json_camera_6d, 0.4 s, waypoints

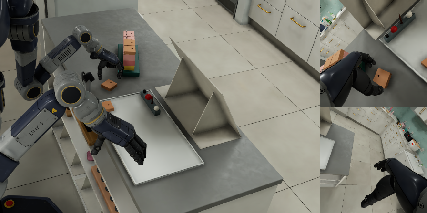R -108 119 1098, -9 77 63, 100 7 6, 96, tips 15 -12 123, 21 106 124, 4 106 125, -13 107 122, -28 104 102. L -222 -133 1878, -10 78 62, -95 11 -29, 66, tips 15 -6 125, 24 -87 126, 6 -87 125, -10 -40 66, -22 -39 59. Base. Camera 1151, 9 -77 -63
{"right": {"position": [-0.108, 0.119, 1.098], "rotation": [0.002, -0.630, 0.777, 0.995, 0.075, 0.058], "gripper": 0.096, "thumb": [0.015, -0.012, 0.123], "index": [0.021, 0.106, 0.124], "middle": [0.004, 0.106, 0.125], "ring": [-0.013, 0.107, 0.122], "little": [-0.028, 0.104, 0.102]}, "left": {"position": [-0.222, -0.133, 1.878], "rotation": [0.295, 0.620, -0.727, -0.951, 0.114, -0.289], "gripper": 0.066, "thumb": [0.015, -0.006, 0.125], "index": [0.024, -0.087, 0.126], "middle": [0.006, -0.087, 0.125], "ring": [-0.010, -0.040, 0.066], "little": [-0.022, -0.039, 0.059]}, "base": [0.000, 0.000, 0.000]}

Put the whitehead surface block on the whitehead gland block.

{"right": {"position": [-0.109, 0.119, 1.098], "rotation": [0.002, -0.631, 0.776, 0.995, 0.075, 0.059], "gripper": 0.096, "thumb": [0.015, -0.012, 0.123], "index": [0.021, 0.106, 0.124], "middle": [0.004, 0.106, 0.125], "ring": [-0.013, 0.107, 0.122], "little": [-0.028, 0.104, 0.102]}, "left": {"position": [-0.221, -0.134, 1.877], "rotation": [0.667, 0.516, -0.538, -0.739, 0.370, -0.562], "gripper": 0.066, "thumb": [0.015, -0.005, 0.125], "index": [0.024, -0.087, 0.125], "middle": [0.006, -0.087, 0.125], "ring": [-0.010, -0.040, 0.066], "little": [-0.021, -0.039, 0.059]}, "base": [0.000, 0.000, 0.000]}
